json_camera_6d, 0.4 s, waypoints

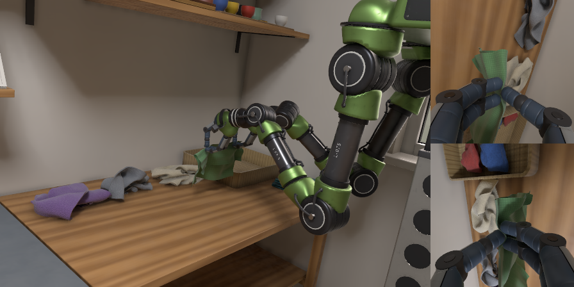R 77 -5 1437, -53 64 55, 56 75 -34, 0, tips 0 -5 143, 12 7 145, -12 7 145. L -22 8 1327, -53 64 55, -60 -74 29, 0, tips 0 7 143, 12 -8 145, -12 -9 145. Base. Camera 533, 13 -96 -23
{"right": {"position": [0.077, -0.005, 1.437], "rotation": [0.636, -0.133, 0.760, 0.563, 0.754, -0.339], "gripper": 0.000, "thumb": [0.000, -0.005, 0.143], "index": [0.012, 0.007, 0.145], "middle": [-0.012, 0.007, 0.145]}, "left": {"position": [-0.022, 0.008, 1.327], "rotation": [-0.595, 0.180, -0.783, -0.603, -0.744, 0.288], "gripper": 0.000, "thumb": [0.000, 0.007, 0.143], "index": [0.012, -0.008, 0.145], "middle": [-0.012, -0.009, 0.145]}, "base": [0.000, 0.000, 0.000]}

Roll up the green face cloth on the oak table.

{"right": {"position": [0.077, -0.005, 1.437], "rotation": [0.636, -0.132, 0.760, 0.561, 0.755, -0.338], "gripper": 0.000, "thumb": [0.000, 0.001, 0.141], "index": [0.012, 0.002, 0.144], "middle": [-0.012, 0.002, 0.144]}, "left": {"position": [-0.022, 0.008, 1.326], "rotation": [-0.595, 0.180, -0.783, -0.603, -0.745, 0.287], "gripper": 0.001, "thumb": [0.000, 0.003, 0.141], "index": [0.012, -0.004, 0.144], "middle": [-0.012, -0.004, 0.143]}, "base": [0.000, 0.000, 0.000]}
